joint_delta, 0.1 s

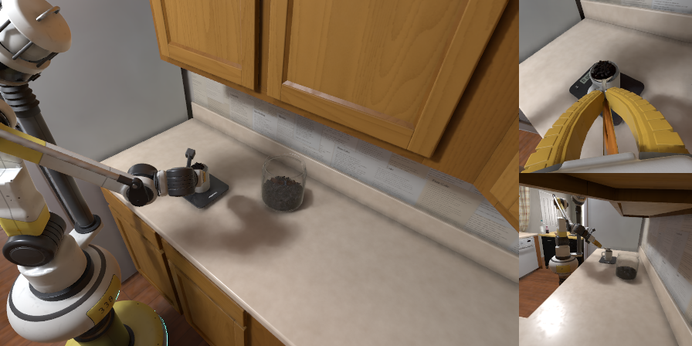R joints -24 7 127 53 87 93, 350 365 170, -26 75 -60, 94 33 0, 1. Torso joints 79. Camera 758 -355 859, -18 75 -64, 97 25 2

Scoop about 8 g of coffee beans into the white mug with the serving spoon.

R455473436419470550499
